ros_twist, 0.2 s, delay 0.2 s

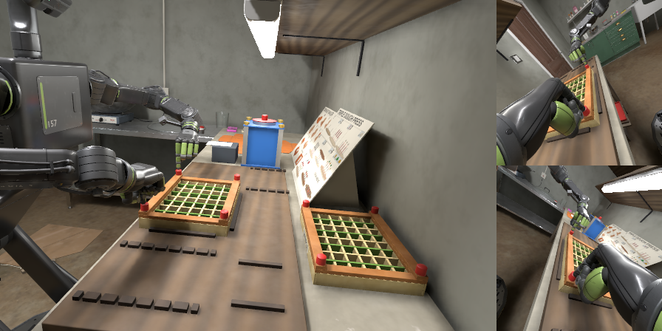R 377 -146 930, 0 42 -91, 17 89 42, 0, tips 21 44 80, 17 49 125, 6 44 74, -10 41 66, -22 39 60. L 376 148 930, 1 -42 -91, -18 89 -41, 0, tips 21 -44 81, 17 -49 125, 6 -44 75, -10 -40 66, -22 -38 60. Base. Camera 658 -793 1232, -6 96 -28, 99 8 7

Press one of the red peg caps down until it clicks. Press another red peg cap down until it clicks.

right_twist: {linear: {x: 0.000, y: 0.000, z: -0.021}, angular: {x: 0.00, y: 0.00, z: 0.00}}
right_gripper: {position: 0.000}
right_thumb: {thumb_x: 0.000, thumb_y: 0.000, thumb_z: 0.000}
right_index: {index_x: 0.000, index_y: 0.000, index_z: 0.000}
right_middle: {middle_x: 0.000, middle_y: 0.000, middle_z: 0.000}
right_ring: {ring_x: 0.000, ring_y: 0.000, ring_z: 0.000}
right_little: {little_x: 0.000, little_y: 0.000, little_z: 0.000}
left_twist: {linear: {x: -0.006, y: -0.001, z: -0.018}, angular: {x: 0.00, y: 0.00, z: 0.00}}
left_gripper: {position: 0.000}
left_thumb: {thumb_x: 0.000, thumb_y: 0.000, thumb_z: 0.000}
left_index: {index_x: 0.000, index_y: 0.000, index_z: 0.000}
left_middle: {middle_x: 0.000, middle_y: 0.000, middle_z: 0.000}
left_ring: {ring_x: 0.000, ring_y: 0.000, ring_z: 0.000}
left_little: {little_x: 0.000, little_y: 0.000, little_z: 0.000}
cmd_vel: {linear: {x: 0.000, y: 0.000}, angular: {z: 0.00}}
